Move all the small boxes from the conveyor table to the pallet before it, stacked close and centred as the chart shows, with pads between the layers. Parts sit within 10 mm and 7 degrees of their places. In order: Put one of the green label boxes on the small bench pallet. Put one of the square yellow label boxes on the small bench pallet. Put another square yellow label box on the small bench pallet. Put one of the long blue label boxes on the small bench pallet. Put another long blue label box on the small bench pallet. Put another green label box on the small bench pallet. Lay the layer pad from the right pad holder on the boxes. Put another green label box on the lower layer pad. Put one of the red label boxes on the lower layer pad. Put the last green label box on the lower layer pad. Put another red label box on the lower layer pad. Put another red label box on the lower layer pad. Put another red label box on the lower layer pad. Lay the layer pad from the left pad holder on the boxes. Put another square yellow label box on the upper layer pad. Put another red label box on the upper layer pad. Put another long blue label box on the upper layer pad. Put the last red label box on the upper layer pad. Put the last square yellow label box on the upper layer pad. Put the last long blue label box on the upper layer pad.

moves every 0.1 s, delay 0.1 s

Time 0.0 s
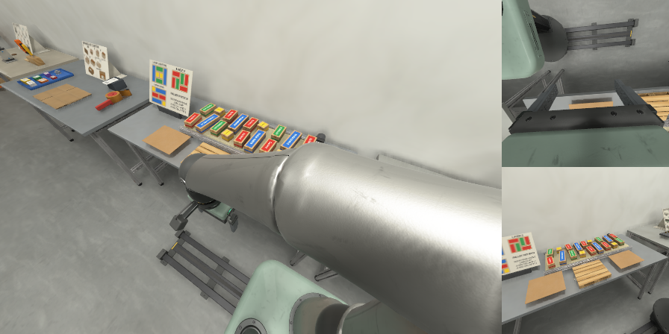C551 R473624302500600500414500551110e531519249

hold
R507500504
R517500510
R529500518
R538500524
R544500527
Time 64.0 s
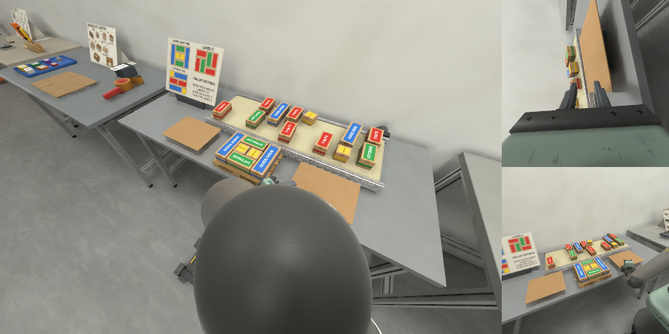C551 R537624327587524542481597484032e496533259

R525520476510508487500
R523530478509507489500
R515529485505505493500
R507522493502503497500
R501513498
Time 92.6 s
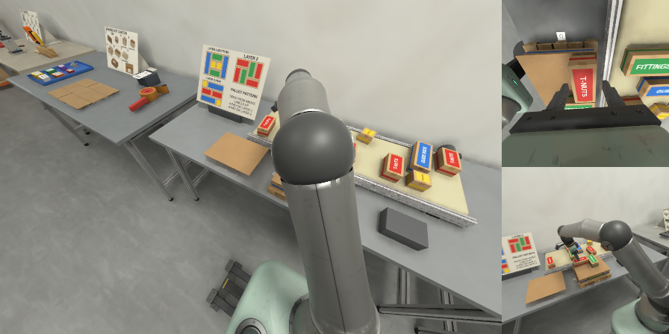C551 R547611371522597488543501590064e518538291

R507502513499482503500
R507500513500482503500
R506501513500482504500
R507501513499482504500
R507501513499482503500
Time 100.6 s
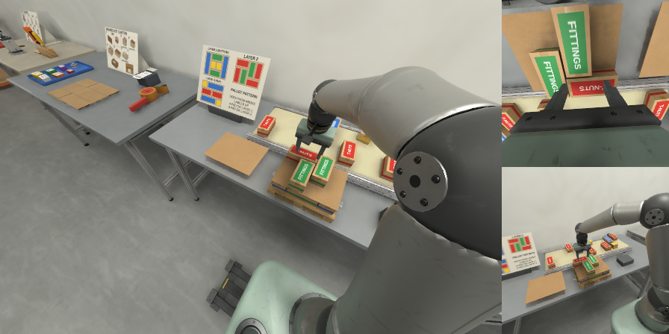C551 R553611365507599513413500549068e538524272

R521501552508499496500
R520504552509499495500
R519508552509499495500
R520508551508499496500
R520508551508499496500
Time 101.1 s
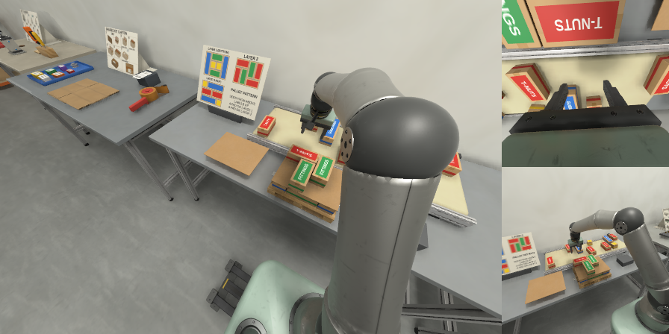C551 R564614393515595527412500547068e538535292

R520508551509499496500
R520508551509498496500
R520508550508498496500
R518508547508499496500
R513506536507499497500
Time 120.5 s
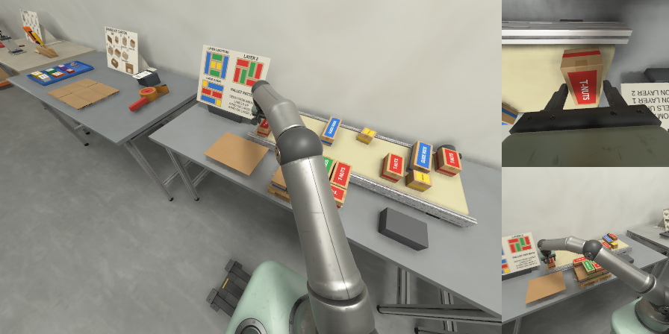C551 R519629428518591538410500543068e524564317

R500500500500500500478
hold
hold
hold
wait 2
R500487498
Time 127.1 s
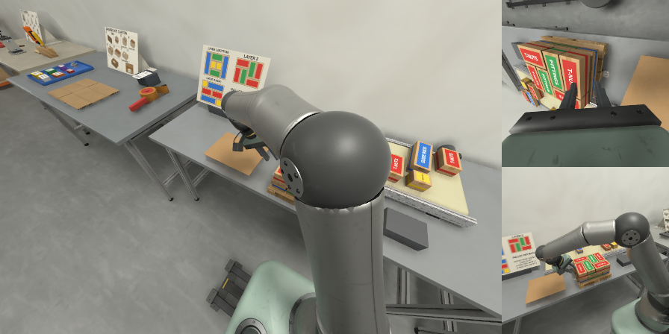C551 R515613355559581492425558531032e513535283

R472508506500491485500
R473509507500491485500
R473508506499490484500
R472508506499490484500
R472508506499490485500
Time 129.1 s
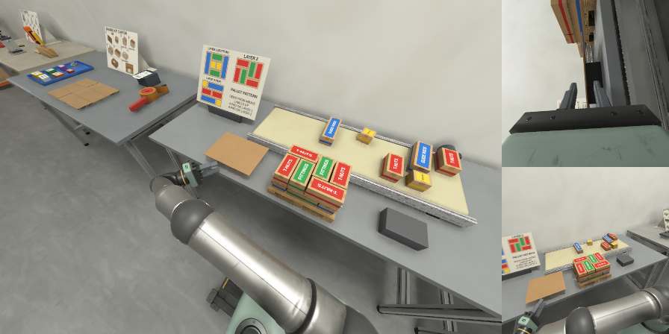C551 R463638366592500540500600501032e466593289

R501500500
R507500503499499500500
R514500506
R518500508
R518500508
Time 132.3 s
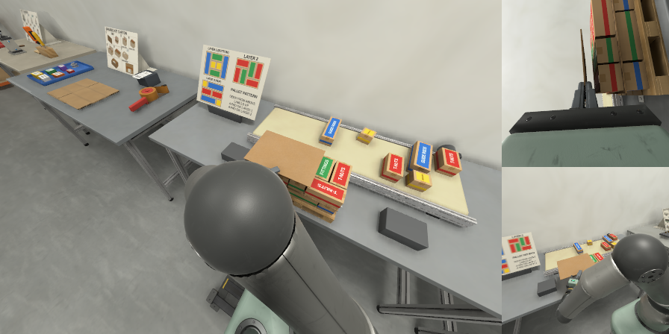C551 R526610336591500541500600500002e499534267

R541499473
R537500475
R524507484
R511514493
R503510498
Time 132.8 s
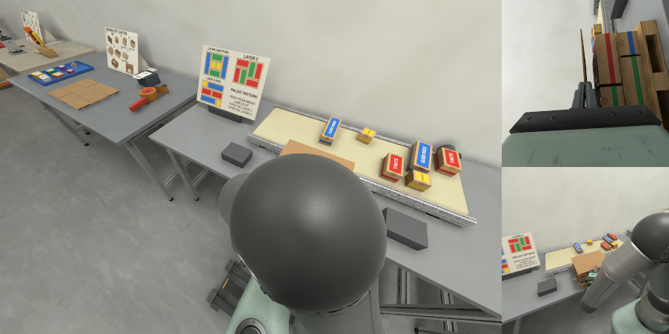C551 R544612324591500541500600500002e505530265

R500503500
hold
hold
R500504500
R500508500
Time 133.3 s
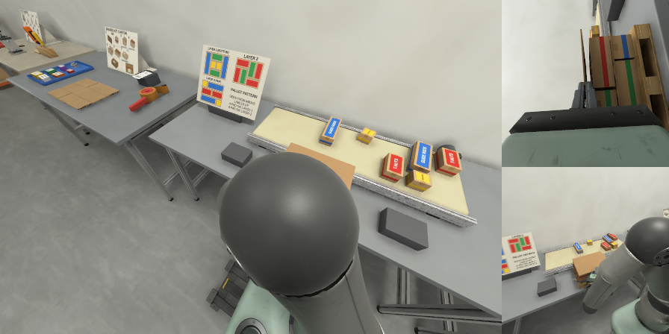C551 R545614324591500541500600500002e504531266

R499508501
R499506501
R500504500
R500502500500500500540
R500500500500500500540
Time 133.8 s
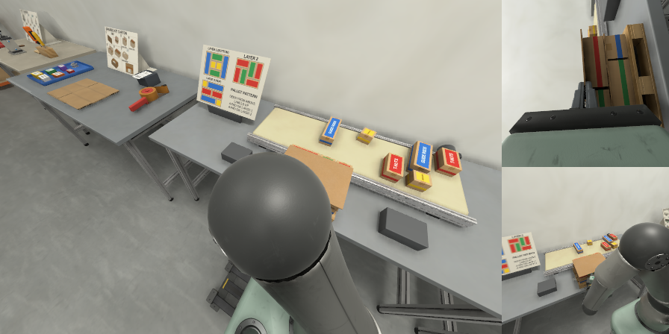C551 R544617324591500541500600500002e501533268

R500500500500500500540
hold
hold
hold
R496496492
R492492484
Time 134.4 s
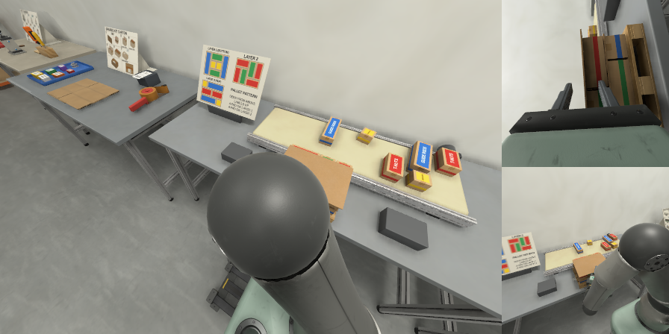C551 R544617323591500541500600500050e502533267

R491489484
R494488488
R497488494
R500489501
R504494508
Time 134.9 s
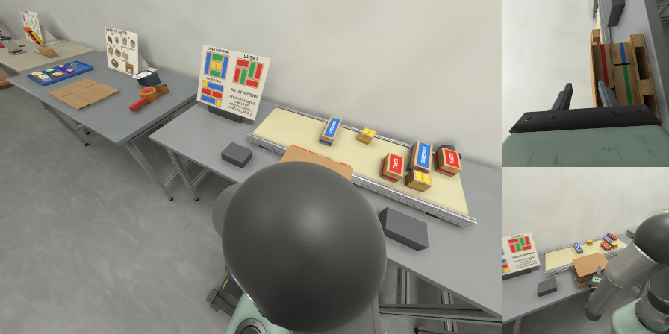C551 R541611317591500541500600500050e507528261

R508499512
R508500514
R507500512
R504500507
hold
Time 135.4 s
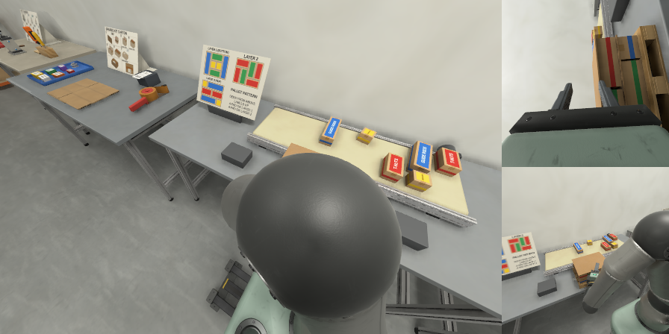C551 R544610323591500541500600500050e508529264

hold
R498489497
R499479495500500501500
R511476498500502506500
R525478503500505510500
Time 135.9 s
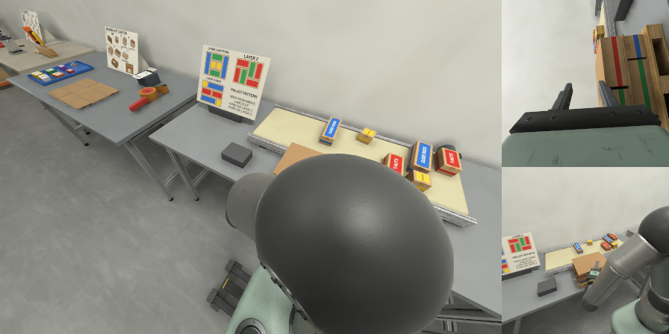C551 R545604322591502541498600500050e517524258

R537488505501507513500
R542498506501507516518
R544502506501507517500
R544502506501507517500
R543503507500507517500
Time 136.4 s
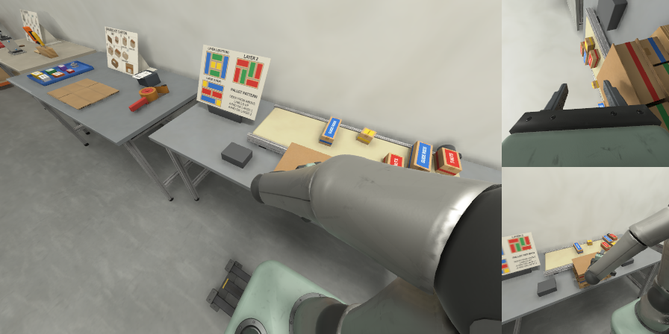C551 R566600325592528528470595504068e537519249

R543503507501508517500
R542503507501508517500
R542504507501507517500
R542508506501507517500
R541511507500507517500
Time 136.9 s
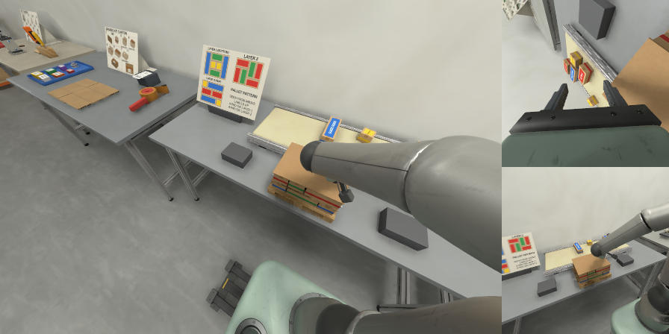C551 R591602329581557516441580512068e544518246

R541512507500507517500
R541512507501508517500
R540512507501508517500e492505531
R540511508501507517500
R540511508501507517500
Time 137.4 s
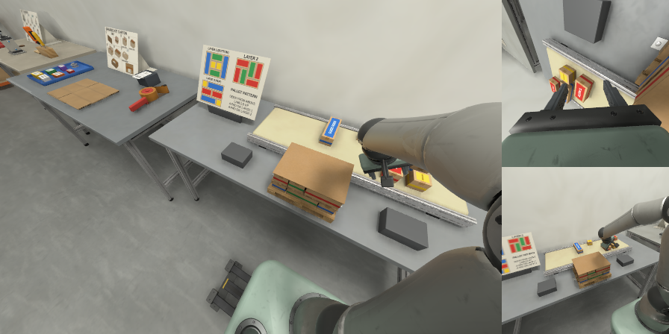C551 R614609333559580506421557523068e542521261

R541512507501507517500
R540512508501507517500
R539511508501507518500
R539511508501507518500
R540510508501508517500
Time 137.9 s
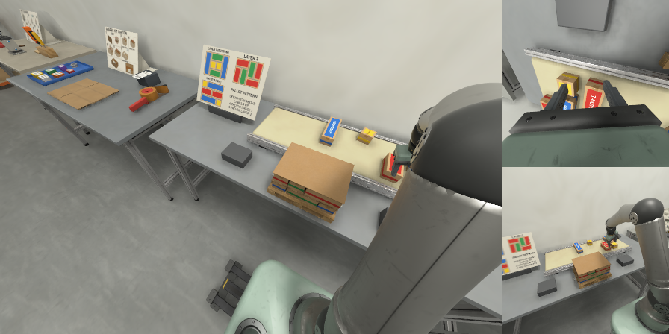C551 R637615337530595500411528536068e558530283

R540510508501508517500
R537510507501507516500
R528507505501505512500
R518504504501503508500
R509502503501502504500
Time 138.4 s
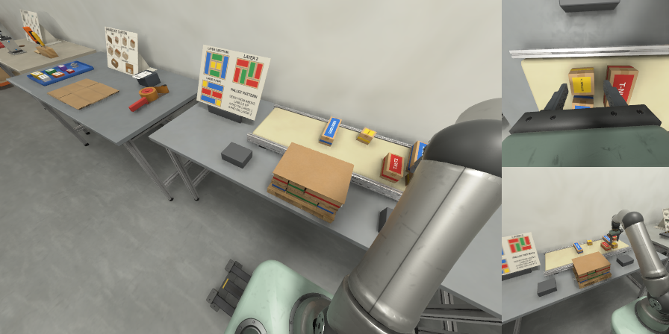C551 R655620341502600500412502547068e581546293

hold
R500500500
hold
hold
hold
R500510500
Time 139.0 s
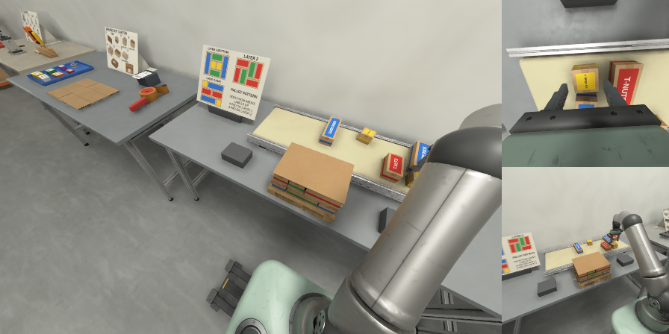C551 R657620342500600500413500548068e582546294

R500520500
R500522500
R500517500
R500510500
hold
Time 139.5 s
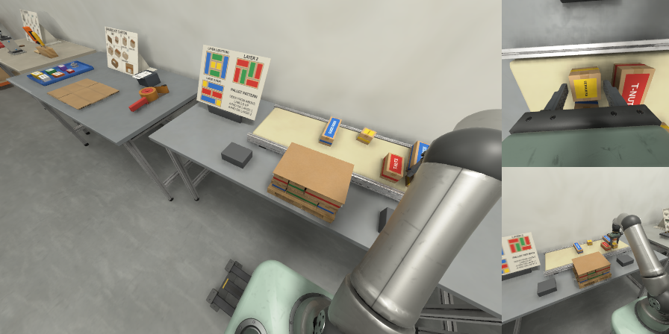C551 R657629342500600500413500548068e583548295

hold
R500500500499500499478
hold
R500500500500500500500
hold
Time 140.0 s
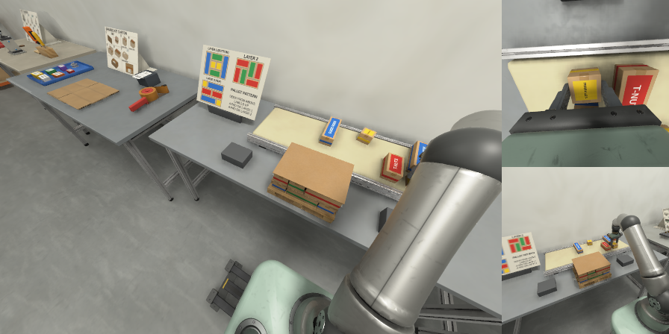C551 R657630342501600500413501548055e583548295

R500500500
hold
hold
R499488500
R497476499
R486468496
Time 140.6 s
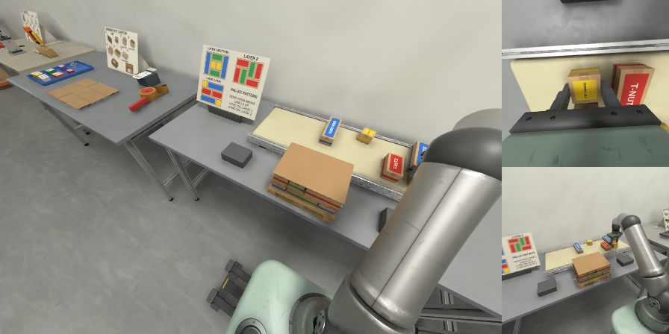C551 R657624341501600500413501548054e582547294

R472466494
R461472492
R454483490500501501500
R451490488e465475477
R450492488
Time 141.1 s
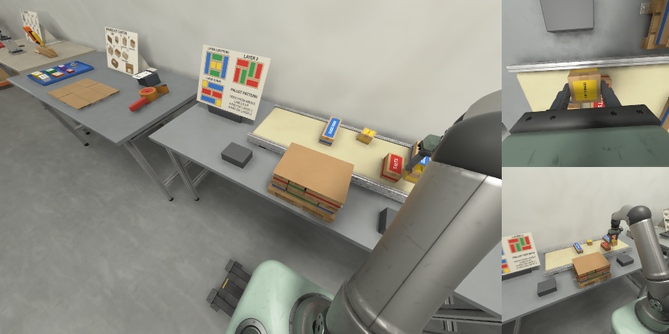C551 R635612337500600501413500549054e565532283

R450492489
R450492488
R449493488500501500500
R450493489
R450492489
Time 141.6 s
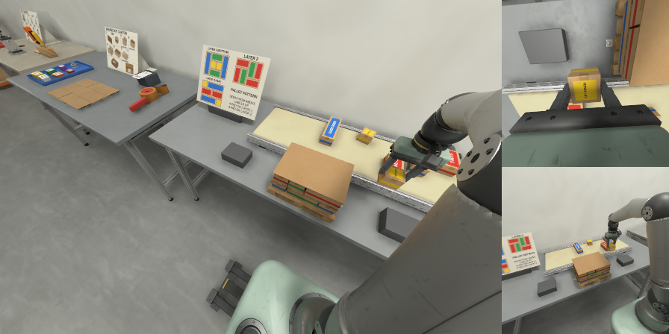C551 R606608330501600501413500550054e551522263

R450492489499501501500
R450494489
R450496489
R450496488
R453497489
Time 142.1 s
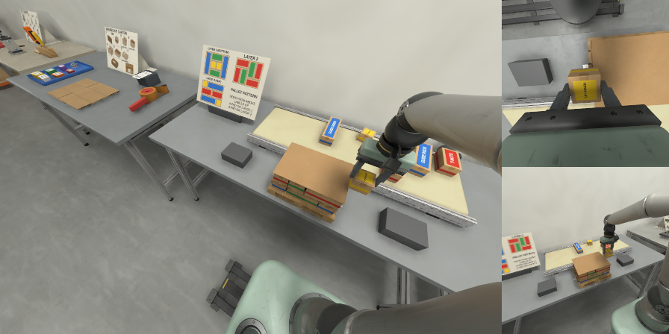C551 R578605324500600500414500551054e547518244

R464498492500501501500
R477499495
R489500498
R496500499
hold
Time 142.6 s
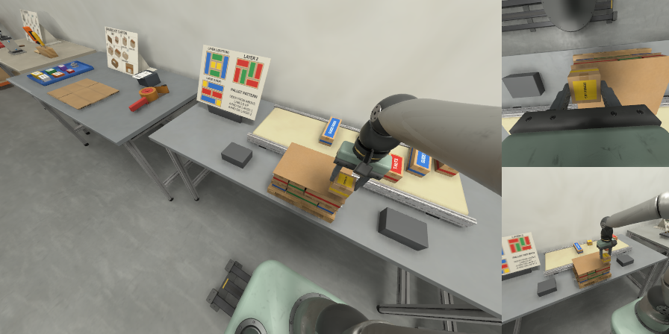C551 R567604321500600500414500552054e547518237

hold
R501506501
R502512501500499499500
R501513501
R500509500
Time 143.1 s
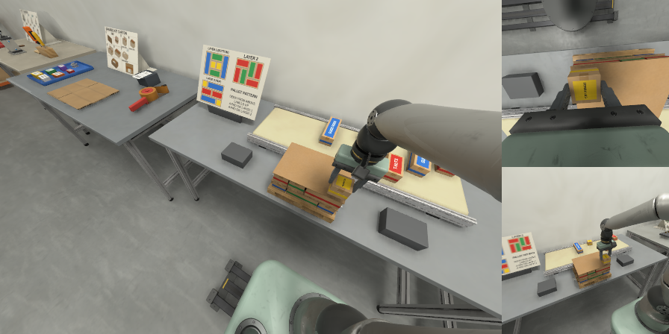C551 R567608321500600500414500551054e547518239

R500505500
R500502500500500500510
hold
hold
hold
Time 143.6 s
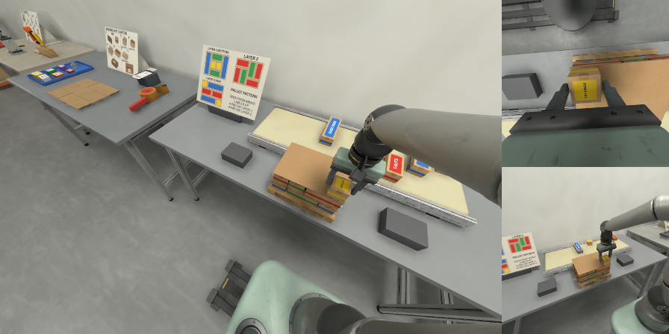C551 R567610322501600500414500551064e547518240

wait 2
R500487500
R502475501
R513475504502501500500
R526482508503501499500
R540490511504500498500
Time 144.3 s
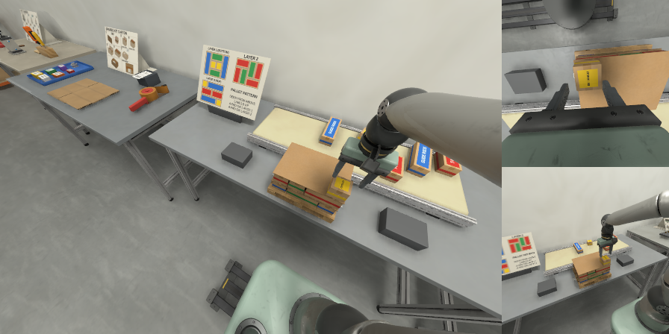C551 R573600323501600503414500552064e547518238

R549499514505500497504
R553505515505500496500
R553508515505500496500
R553510515505500497500
R553510514506501496500
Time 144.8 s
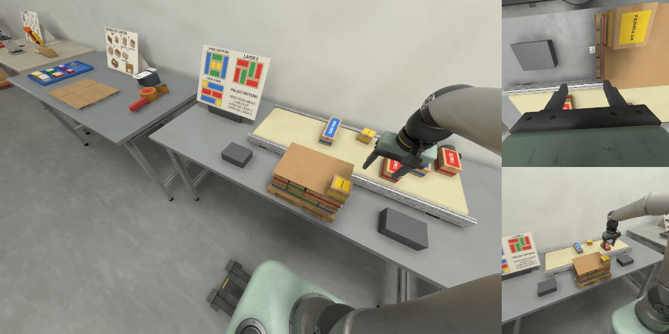C551 R602602331506599512414500551068e549519252

R554510514506501496500
R553510515506500496500
R553510516505500496500e514512536
R553509515505500497500
R553510515506501497500
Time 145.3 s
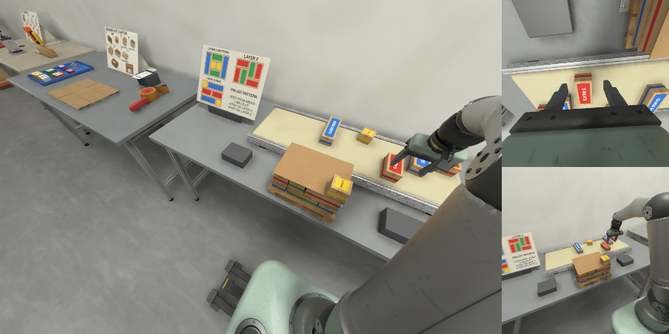C551 R631607339513597521415500552068e557525271

R554510514506501496500
R552510515506500496500
R553510516506500496500
R553509515506501496500
R552510515506501497500
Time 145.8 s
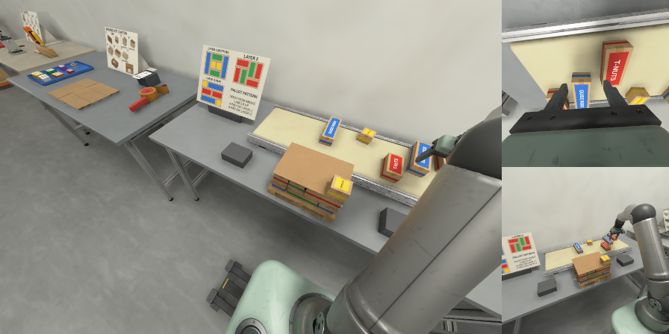C551 R661613347519593531415500553068e574536284

R553510515506500497500
R553510516506500497500
R552509515506500496500
R549508514506500496500
R537506511505501498500
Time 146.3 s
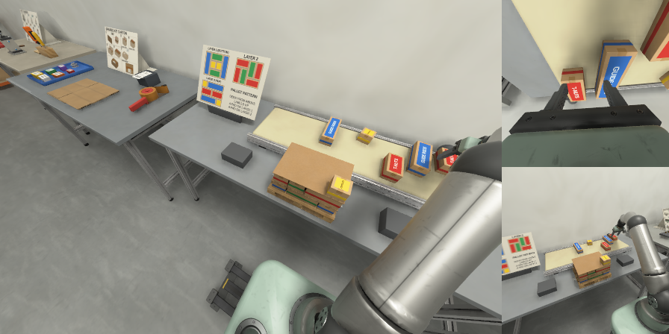C551 R690618355525588540415500553068e596554290

R524505508503501498500
R512502505
R505501503
R501500501501500500500
R500500500
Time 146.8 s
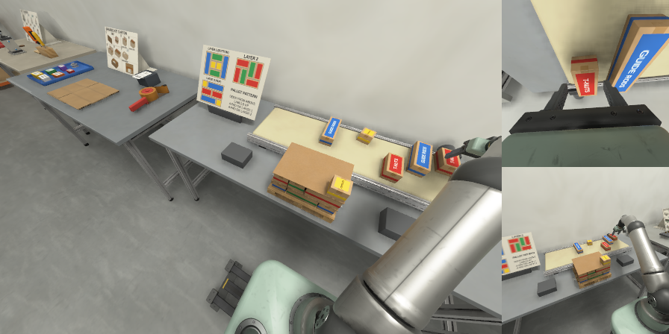C551 R697619357526587542416499553068e602560291

hold
hold
R501506504
R503513507
R505517508
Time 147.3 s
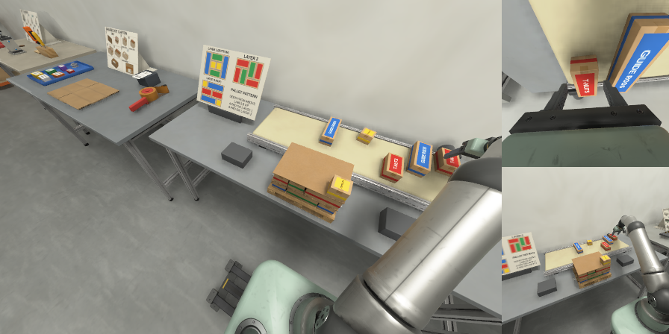C551 R698622359526587542415499553068e603562291

R505516507500500499500
R504515507
R503511506
R502506503
hold
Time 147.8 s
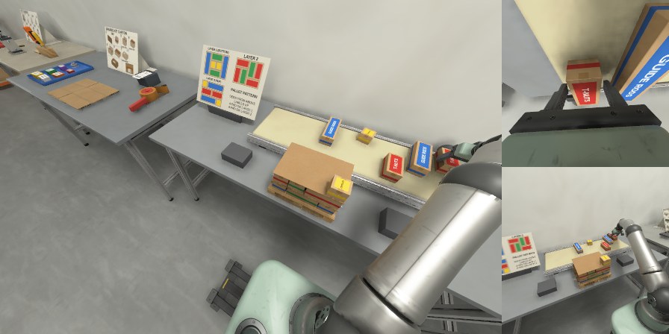C551 R700629362527587542415500553068e605567293

hold
R500500500500500500478
hold
hold
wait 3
R499488500e497499502
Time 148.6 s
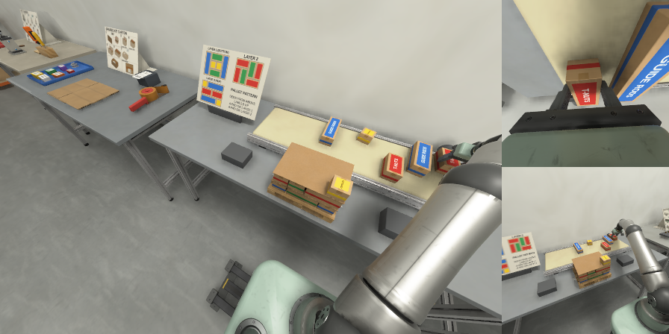C551 R700629362527586542415500553055e605567293

R497476499500501500500
R485467498500505500500
R473466496500509500500
R461472495500512500500
R455482492500515500500
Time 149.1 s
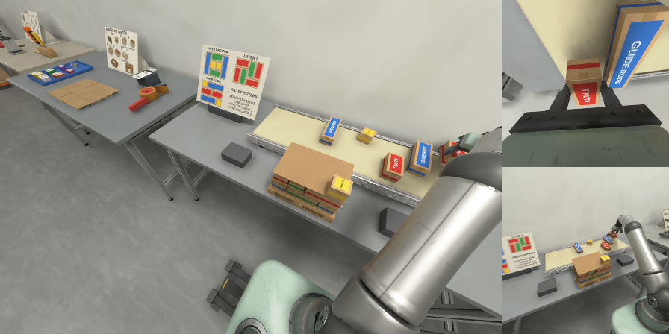C551 R691614361531586540421500562055e591553294

R451488492500516500500
R450491492500517500500
R450493492500517501500
R450493492500517501500e448483500
R450492492499517500500
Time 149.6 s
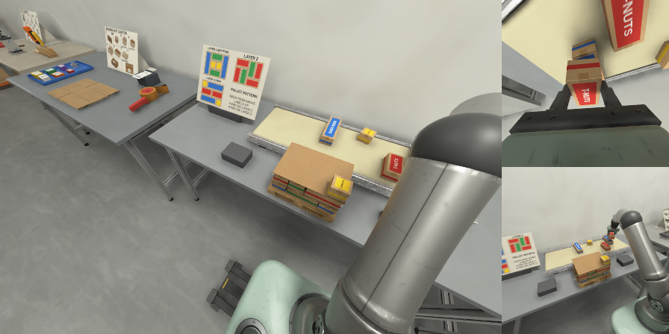C551 R664608356541586529444499583055e561537293

R450492492499516500500
R450493492500516500500
R450493492500517500500
R449492492499517500500
R449492492499517500500
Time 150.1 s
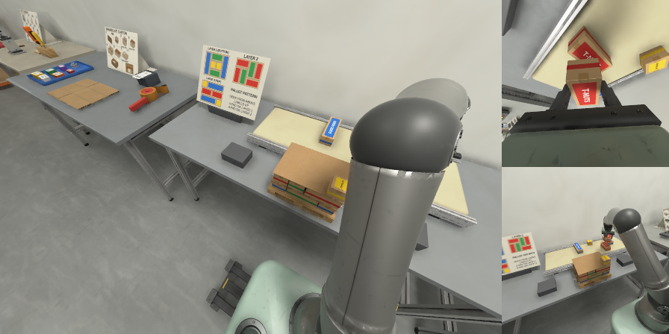C551 R636604352548586514473499596055e535533289

R449492492499517500500e455506496
R449493492499517500500e455509497
R449492492500517500500
R449492492500517500500
R448492492499517500500
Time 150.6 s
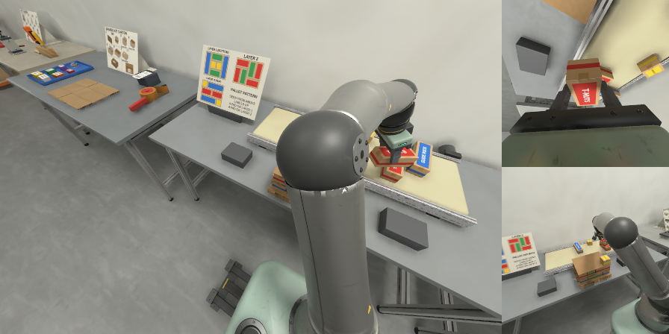C551 R608600347550587498505499600055e512537285

R448493493499517500500
R448493493499517500500
R448492492499516500500
R448492492500516499500
R451493493500516499500
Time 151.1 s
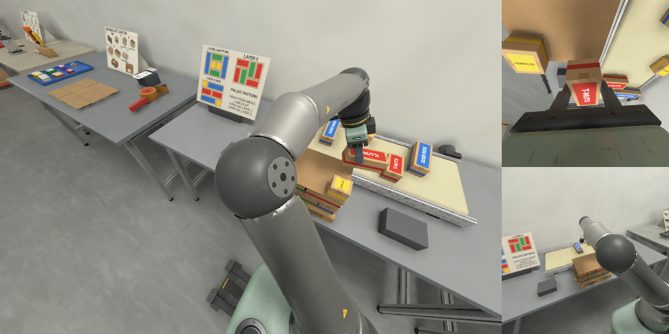C551 R579596342547587483536499593055e494544281

R462495495499512500500
R475496497499508500500
R488498498
R496499500500501500500
hold
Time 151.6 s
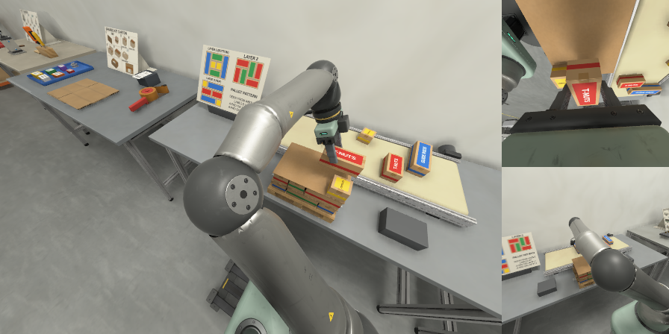C551 R564594340543586475551499586055e489547279

hold
R500509500
R500520500
R499526501499501500500
R499528501
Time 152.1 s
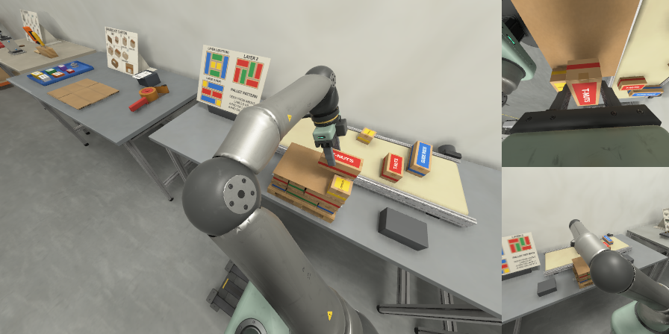C551 R564600340543587475551500586055e488549281

R499523500e493510505
R499514499
R500506500
R500501500500500500510
R500500500500500500509
